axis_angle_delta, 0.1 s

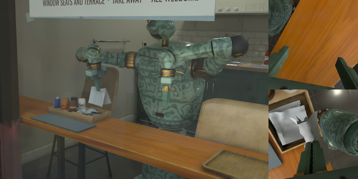R 391 -265 169, -23 -1 -97, -97 6 23, 2. L 414 188 175, 0 0 -100, 91 41 0, 90. Base. Camera 1532 846 474, -78 -59 -19, -61 79 4

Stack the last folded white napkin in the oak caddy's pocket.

right position: -2.2 -3.1 -0.6; rotation: 0.18 0.32 0.93 6.0; gripper: 0.0
left position: 0.0 0.0 0.0; rotation: 0.99 -0.14 0.10 0.1
base: 0.0 0.0 0.0
